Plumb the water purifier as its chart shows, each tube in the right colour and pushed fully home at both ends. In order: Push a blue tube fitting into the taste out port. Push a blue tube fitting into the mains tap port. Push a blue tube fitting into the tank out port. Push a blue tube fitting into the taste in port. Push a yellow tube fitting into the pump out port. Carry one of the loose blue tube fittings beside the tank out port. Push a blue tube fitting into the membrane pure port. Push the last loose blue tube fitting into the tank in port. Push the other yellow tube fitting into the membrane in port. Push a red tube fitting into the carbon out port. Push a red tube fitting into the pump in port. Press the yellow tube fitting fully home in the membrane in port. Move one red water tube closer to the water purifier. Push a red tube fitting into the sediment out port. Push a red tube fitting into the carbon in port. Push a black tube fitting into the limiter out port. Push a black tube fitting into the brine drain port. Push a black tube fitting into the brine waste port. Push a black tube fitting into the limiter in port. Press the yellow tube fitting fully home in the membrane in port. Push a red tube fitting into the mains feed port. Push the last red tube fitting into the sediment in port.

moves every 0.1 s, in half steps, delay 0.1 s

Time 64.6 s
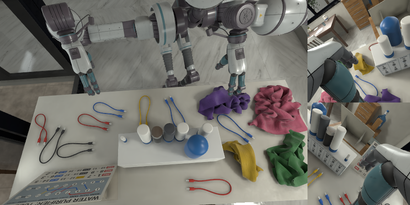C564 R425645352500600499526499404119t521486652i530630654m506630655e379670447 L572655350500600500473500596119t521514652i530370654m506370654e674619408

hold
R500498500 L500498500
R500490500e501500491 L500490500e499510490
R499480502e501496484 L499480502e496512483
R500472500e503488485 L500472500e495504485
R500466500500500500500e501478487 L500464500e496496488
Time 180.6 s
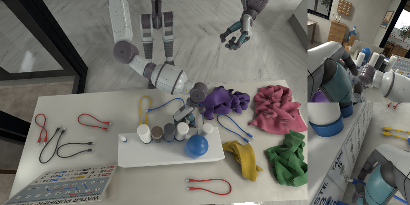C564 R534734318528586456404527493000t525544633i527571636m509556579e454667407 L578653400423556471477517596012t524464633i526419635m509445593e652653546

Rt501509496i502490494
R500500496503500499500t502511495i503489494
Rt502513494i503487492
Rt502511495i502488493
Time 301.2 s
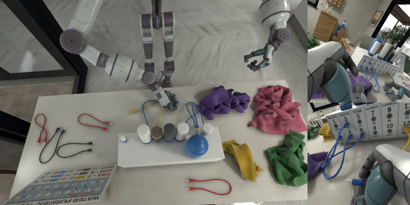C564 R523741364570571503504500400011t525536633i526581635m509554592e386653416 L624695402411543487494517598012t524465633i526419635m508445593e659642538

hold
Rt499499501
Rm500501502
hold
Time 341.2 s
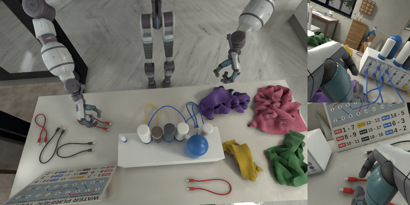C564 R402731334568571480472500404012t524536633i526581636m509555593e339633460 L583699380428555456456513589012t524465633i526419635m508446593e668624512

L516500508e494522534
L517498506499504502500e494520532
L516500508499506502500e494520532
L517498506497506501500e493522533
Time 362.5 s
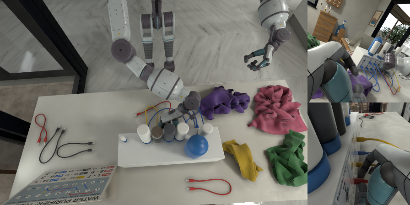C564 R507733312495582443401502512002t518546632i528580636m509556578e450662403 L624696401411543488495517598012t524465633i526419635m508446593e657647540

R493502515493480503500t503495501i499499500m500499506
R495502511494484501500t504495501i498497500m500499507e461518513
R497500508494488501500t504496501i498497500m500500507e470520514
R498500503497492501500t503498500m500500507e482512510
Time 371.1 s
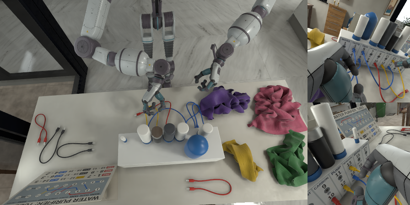C564 R491706334529572437411496454011t524536633i526581635m508554593e397669420 L550710376421557477478509597012t524465633i526419635m508446593e661641494

R439444525489464495500 L400516467504492493500
R441442526489462495500e376432556 L403518466504494493500
R439446528489462495500e378424564 L405518467504494493500
R435450527490462494500e382424576 L403518469504492493500e440554423
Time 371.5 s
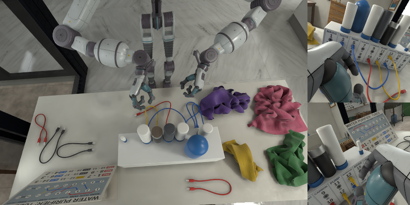C564 R477693341549565442428492431011t524536633i526581635m508554593e365654434 L527715368425562475473506596012t524465633i526419635m508446593e649656473

R430458531491462492500e387422587 L401518469506492494500e432554425
R425466532489462491500e395420597 L399518468506492494500e427554429
R419472534489460491500e404418605 L401514465503492495500e421550430
R414482538491460492500e416420608 L403518469503492495500e416548434
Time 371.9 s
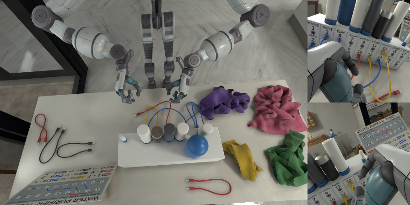C564 R463685348566559453449489414011t524536633i526581635m508554593e344638453 L505719361429565474468503595012t524465633i526419635m508446593e634667458

R410490540492462490500e429426607 L403520469506492494500e412546437
R407494540491462487500e443434604 L403516466506492494500e409542439
R421500535495468490500 L420514472e423532453
R448502521497480493500 L453508484502496497500
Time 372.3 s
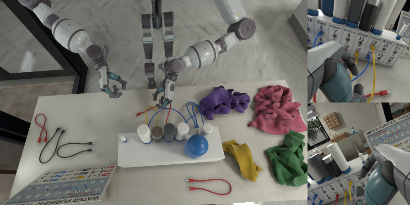C564 R445683357580552469472486405011t524536633i526581635m508554593e332624473 L486722354432568473464501593012t524465633i526419635m508446593e616675445

R476502511499490497500 L481504493
R487502506499492497500 L491502496
R487498506499494497500 L491502496
R481500507498494499500 L486502496
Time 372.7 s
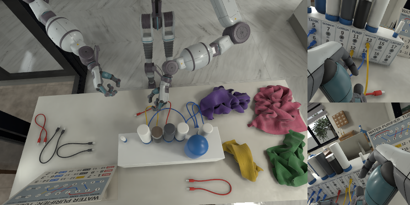C564 R441683359582550474478486403011t524536633i526581635m508554593e330623478 L483723353433569473463501593012t524465633i526419635m508446593e612677443

R481500507498494499500 L483502496501498498500
R484502506499494497500 L483504496
R484500506499494497500 L487502494
R487500506499492497500 L489502495
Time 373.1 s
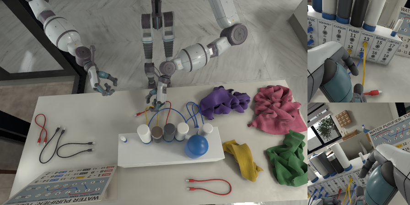C564 R438683361584549477482486403011t524536633i526581635m508554593e330623481 L479724352434570473462501593012t524465633i526419635m508446593e609678442

R486500507499492497500 L486502496
R482502510498494499500 L486504496501498498500
R477502509498494499500 L486502496e487498487
R475502510499494497500 L489500495
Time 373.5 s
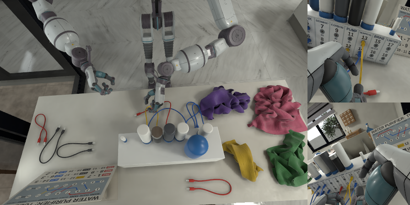C564 R435684363585549481487485402011t524536633i526581635m508554593e330629487 L477724351434570472462500592012t524465633i526419635m508446593e606679441

R474502512499492497500e507538538 L489502495
R474502512499492497500e506528532 L488502497
R474502512498492496500e504520527 L488502497
R475502510498492496500e502514523 L489502495503498499500
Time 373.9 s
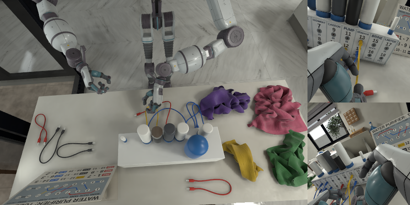C564 R428684366587547486493484402011t524536633i526581635m508554593e331637496 L474724350435570472462501592012t524465633i526419635m508446593e603679439

R470506514499492497500 L491504496
R449508524499488497500e500506533
R421514537498484496500e500504545 L498500499
R410520544498486496500e503510552
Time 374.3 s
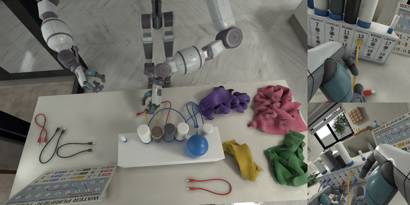C564 R418685371589545493501483401011t524536633i526581635m508554593e331638503 L473725349435571473461499592012t524465633i526419635m508446593e602679438

R408526548499490497500e504512553
R409528546
R410530544
R416530541501498498500 L500500500
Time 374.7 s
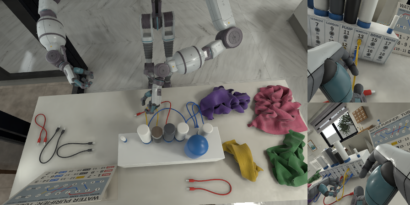C564 R400690380590544496505482402011t524536633i526581635m508554593e332640512 L472725349435571473461499592012t524465633i526419635m508446593e602679438

R424526537
R441522529e508514522
R458516521e506512516
R477510509e502502508
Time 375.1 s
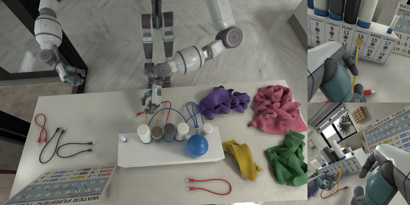C564 R385695387590543497505482402011t524536633i526581635m508554593e333642520 L472725349435571473461500592012t524465633i526419635m508446593e602679438

R493504503
hold
hold
L491512496
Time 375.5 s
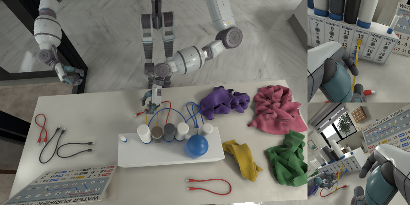C564 R384696388590543497505483402011t524536633i526581635m508554593e333642521 L473725349435571473461500592012t524465633i526419635m508446593e602679438

L480526494500502500500
L474536493
L474540488498502499500
L473542490e468514498
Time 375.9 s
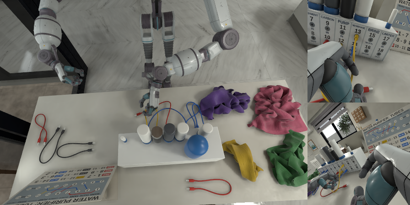C564 R384696388590543497505483402011t524536633i526581635m508554593e333642520 L468731348435571473462500592012t524465633i526419635m508446593e598681438

L475542491e471512498
L481536493499500502500e476512501
L488534497i500500501
L494524498
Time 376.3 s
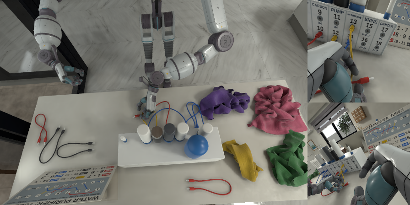C564 R384696388590543497505483402011t524536633i526581635m508554593e333642520 L464739346434571473463501593012t524464633i526418635m508446593e591685438

L497520501
L499518502
L498518503i499503499
L498514503
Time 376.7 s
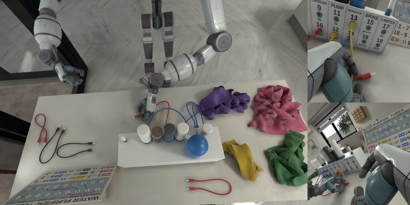C564 R384696388590543497505483402011t524536633i526581635m508554593e333642520 L464742345434570472463501593013t524464633i526417636m508446592e590686438

Li499504499
Li500505499m501500501
hold
Li500505499
Li500505499
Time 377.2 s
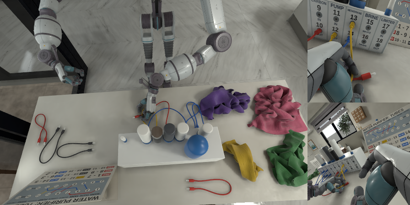C564 R384696388590543497505483402011t524536633i526581635m508554593e333642520 L464742345435570472463502593013t524465633i526417636m509446592e589686439

Li500505499
Li500506499m499499501
Lt500498500i500502500m499500501
L498508506t500496500i500501500
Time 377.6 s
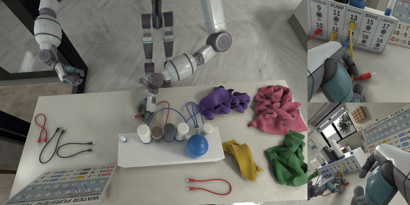C564 R384696388590543497505483402011t524536633i526581635m508554593e333642520 L464742345435571472463502593012t524464633i526418635m509446592e589686439

Li500500499
Li499501500
L500508504i499501500
Lt500499500i499500500
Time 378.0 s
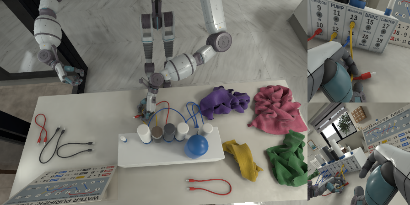C564 R384696388590543497505483402011t524536633i526581635m508554593e333642520 L464742346435571472463502593010t524461633i526417635m508446593e589686439

L498508503t500502499i500503499m500500499
Lt501495497i501510497m500500497
Lt501500500i500501500m500500499
Lt500498501i500499500
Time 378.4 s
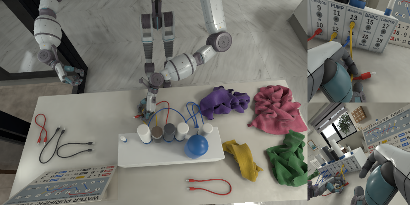C564 R384696388590543497505483402011t524536633i526581635m508554593e333642520 L464742346435571472463502593007t524459632i526419635m508446592e590686439

Lm500500501
hold
Lt500498500i499500500
Lt500497500
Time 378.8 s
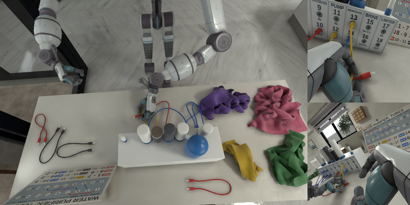C564 R384696388590543497505483402011t524536633i526581635m508554593e333642520 L464742346435571473463502593008t524459633i526415635m508445592e590686439

hold
Li499500500
L499506502
L500506500
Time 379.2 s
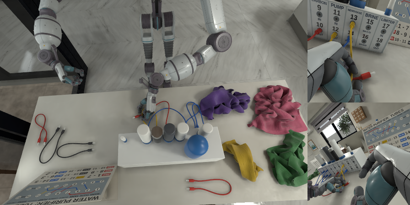C564 R384696388590543497505483402011t524536633i526581635m508554593e333642520 L464742346435571473463502593006t524456633i525414635m508445592e590686439

L502506497
Lt500499500
L501506498
hold
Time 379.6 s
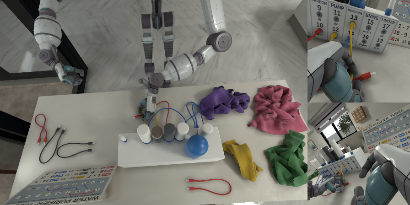C564 R384696388590543497505483402011t524536633i526581635m508554593e333642520 L464742345435571473463501593005t524455633i525414635m508446592e590686439

hold
hold
Lt500503499i500501500
Lt501494496i502509497m500500498
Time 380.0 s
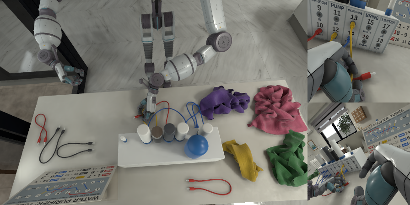C564 R384696388590543497505483402011t524536633i526581635m508554593e333642520 L464742345435571473463501593005t524455633i525415635m508446592e590686439

Lt500502500i500501500m500500501
L502504497t500500501
L502502494
hold
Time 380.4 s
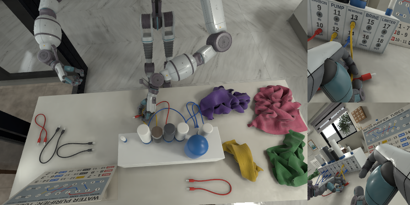C564 R384696388590543497505483402011t524536633i526581635m508554593e333642520 L464742345435571473463501593004t525455632i526416634m508446592e590686439

Lt500499500
Lt500498500
hold
hold
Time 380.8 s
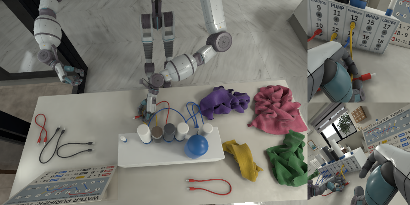C564 R384696388590543497505483402011t524536633i526581635m508554593e333642520 L464742344435571473463501593003t525454633i526416635m508446593e590686438

hold
hold
Lt500499500
Lt500501499i500502500
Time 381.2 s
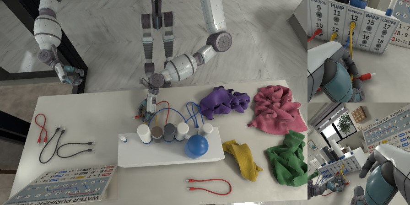C564 R384696388590543497505483402011t524536633i526581635m508554593e333642520 L464742344434571473463501593002t525453633i526416635m508446593e590686438

Lt501493495i502510496m500500497
Lt499501501i500502501m501500500
Lt499500502i500503502m500500501
Li500502502
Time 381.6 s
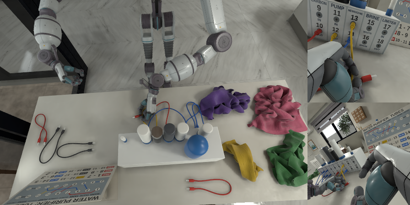C564 R384696388590543497505483402011t524536633i526581635m508554593e333642520 L464741344434570473463501593000t525451632i526420634m509446592e590686438

Lt500499501i500504501
Lt500497500i500505500
Lt500497500i500505500
Lt500497500i500501500
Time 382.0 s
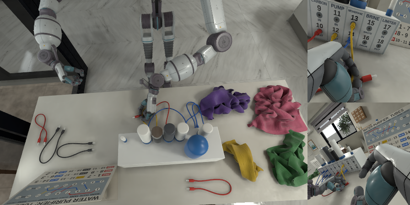C564 R384696388590543497505483402011t524536633i526581635m508554593e333642520 L464741344435570473463501593000t524450634i526422636m508446593e590686438

Lt500497500i500500499
Lt500496500
Lt500512499i500504499
Lt500518499i500501499
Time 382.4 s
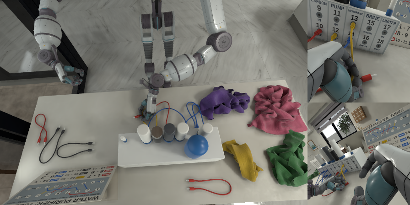C564 R384696388590543497505483402011t524536633i526581635m508554593e333642520 L464741344435570473463501593000t524448634i526421636m508446593e590686438

Lt500521499i499498499
Lt500508500
Lt500501500i499497500
Lt500497500
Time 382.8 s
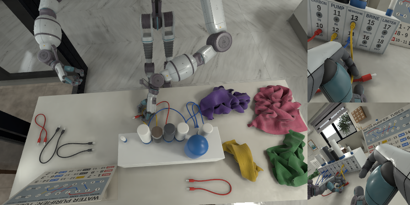C564 R384696388590543497505483402011t524536633i526581635m508554593e333642520 L464742344434570473463501593014t524467633i526420635m508446593e590686438

Lt500498500
hold
hold
hold
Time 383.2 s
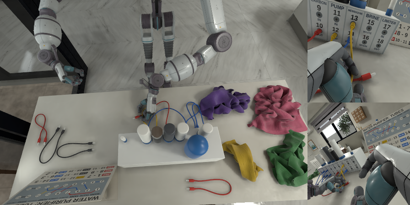C564 R384696388590543497505483402011t524536633i526581635m508554593e333642520 L464742344434571473463501593012t524465633i526419635m508446593e590686438

L502496501i500500501
L503480502e514486490
L509462504
L513450506
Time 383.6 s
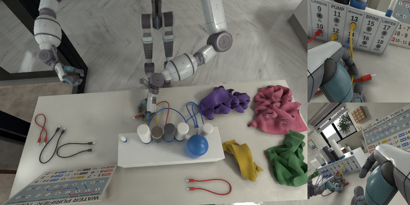C564 R384696388590543497505483402011t524536633i526581635m508554593e333642520 L464740345434570473463501593012t524464633i526419636m508446593e591685438

L520448510
L525448513500498500500e533480497
L524456515
L522464514501498498500
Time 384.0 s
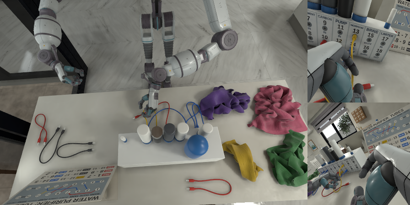C564 R384696388590543497505483402011t524536633i526581635m508554593e333642520 L469728347435570472461501592012t524464633i526419636m508446593e598680437

L515474510
hold
L501500503502500501500
hold
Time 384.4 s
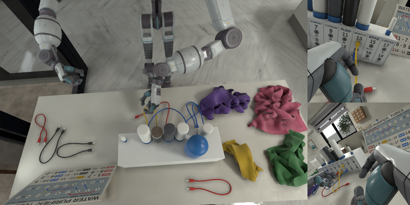C564 R384696388590543497505483402011t524536633i526581635m508554593e333642520 L472723349435571472461501592012t524464633i526419636m508446593e601679437

L500500500
L492502495
L480506487501498498500
L468510479502496497500e459502478
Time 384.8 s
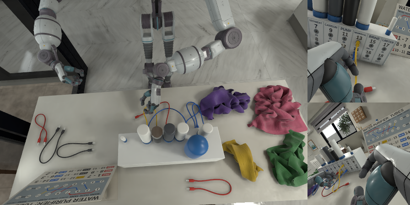C564 R384696388590543497505483402011t524536633i526581635m508554593e333642520 L471723348435571472461500592012t524464633i526419636m508446593e600680437

L460514474502496494500e448502474
L460522474502496494500e446506477
L465534480502496497500e449512486
L478542486501496498500e462514497
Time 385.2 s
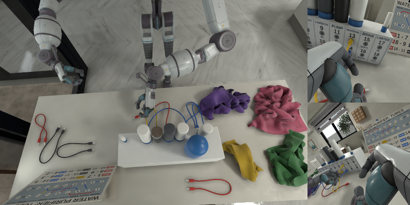C564 R384696388590543497505483402011t524536633i526581635m508554593e333642520 L463727343438573472458500591012t524464633i526419636m508446593e590680432

L490548494e475516505
L498550499
L502544501
L502532501
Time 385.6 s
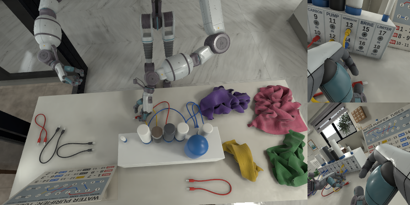C564 R384696388590543497505483402011t524536633i526581635m508554593e333642520 L460737341439574471457500590012t524464633i526419636m508446593e584684433

L502526501i500501499
L499522502m501500499
L499520502
L499520502
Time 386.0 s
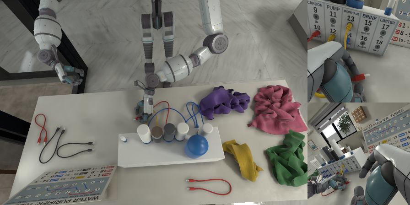C564 R384696388590543497505483402011t524536633i526581635m508554593e333642520 L461741341440574470457501590012t524464633i526419635m508445593e583686435

hold
L498518503503498502500
Lm500501501e498502499
hold
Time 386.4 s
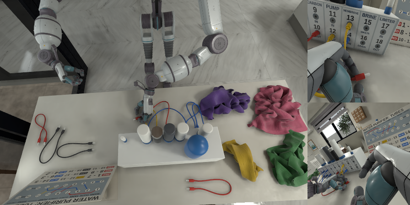C564 R384696388590543497505483402011t524536633i526581635m508554593e333642520 L461742341441575470457502590012t524464633i526420635m509445592e583685434

Li500499501
Lm501501501
hold
Lm501502501
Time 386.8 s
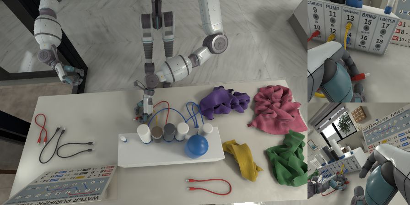C564 R384696388590543497505483402011t524536633i526581635m508554593e333642520 L461742341441575470457502590012t524464633i526419635m508445592e583685434

Li499500500
L498516503501500503500
L498512503491500499500
L498510503482500495500m500501500
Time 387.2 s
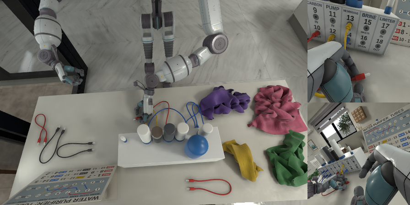C564 R384696388590543497505483402011t524536633i526581635m508554593e333642520 L461741341442575469457504590011t524464633i526419635m509446593e582686434

L498508503485498497500
L499508502494498501500
hold
Li500500499
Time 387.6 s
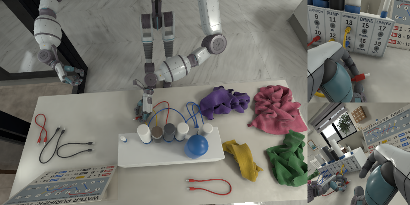C564 R384696388590543497505483402011t524536633i526581635m508554593e333642520 L461741341444574463457513590011t524464633i526419635m509446593e582687436

Li500500499
Lt499499500i500502500m500499500
Lt500496501i501504501
L501508503
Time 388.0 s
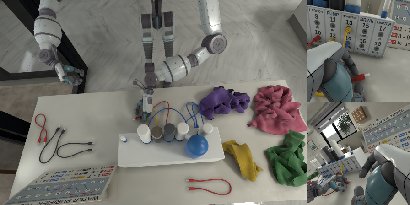C564 R384696388590543497505483402011t524536633i526581635m508554593e333642520 L461741341444574463457513589011t524464633i526420635m509446593e582687436

Lt500497500i500499500
L501510503t500497500i500499500
Li499499500
Lt500497500
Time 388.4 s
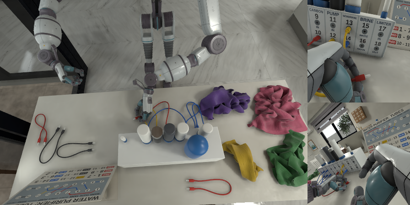C564 R384696388590543497505483402011t524536633i526581635m508554593e333642520 L461741341444574463457513589006t525460633i526421635m509445593e582687436

Lt500497500
Lt500497500
Lt499497500
Lt499497500
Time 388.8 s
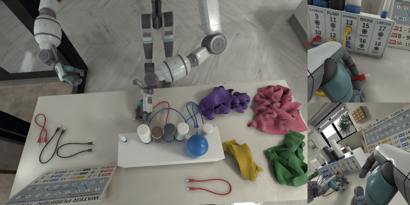C564 R384696388590543497505483402011t524536633i526581635m508554593e333642520 L461741341444574463457513589002t524455634i526421636m509445593e582688436

Lt500497500
Lt500497500
Lt500497500
Lt500497500
Lt500497499
